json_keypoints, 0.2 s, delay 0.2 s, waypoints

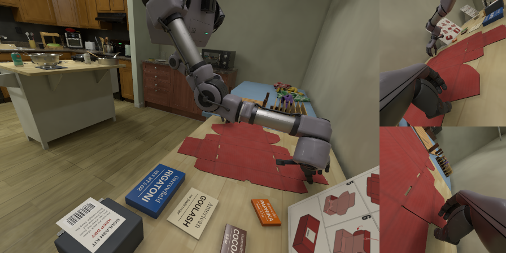R 611 -107 848, 39 21 -90, 2 97 24, 28, tips 15 25 124, 22 68 126, 5 69 125, -13 69 122, -33 69 109. L 207 194 849, 17 -17 -97, -76 61 -24, 28, tips 15 -25 124, 22 -68 126, 5 -68 126, -13 -69 122, -33 -69 109. Base. Camera 418 -739 1241, -38 81 -44, 89 46 7
{"right": {"points": [564.3, -132.7, 955.0, 610.8, -130.9, 841.8, 611.8, -84.0, 853.3], "thumb": [15.2, 25.1, 124.4], "index": [22.4, 68.3, 125.6], "middle": [5.0, 68.5, 125.0], "ring": [-12.7, 68.7, 121.8], "little": [-32.7, 69.4, 109.3]}, "left": {"points": [186.9, 215.1, 965.3, 188.9, 208.9, 843.1, 225.3, 179.9, 854.6], "thumb": [15.2, -25.3, 124.2], "index": [22.4, -68.2, 125.5], "middle": [5.0, -68.1, 125.6], "ring": [-12.7, -68.6, 121.7], "little": [-32.7, -69.4, 109.3]}, "base": [0.0, 0.0, 0.000]}

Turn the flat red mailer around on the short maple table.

{"right": {"points": [551.5, -123.9, 946.1, 598.1, -122.9, 832.8, 599.1, -74.6, 844.6], "thumb": [15.1, 25.1, 124.4], "index": [22.4, 67.9, 125.6], "middle": [5.0, 67.9, 125.1], "ring": [-13.1, 68.7, 121.8], "little": [-32.9, 70.1, 109.3]}, "left": {"points": [198.5, 206.7, 956.4, 201.3, 201.3, 834.2, 237.5, 171.8, 845.8], "thumb": [15.1, -25.3, 124.2], "index": [22.4, -67.9, 125.5], "middle": [5.0, -68.3, 125.0], "ring": [-13.1, -68.5, 121.7], "little": [-32.6, -69.3, 109.3]}, "base": [-0.3, 0.0, 0.000]}
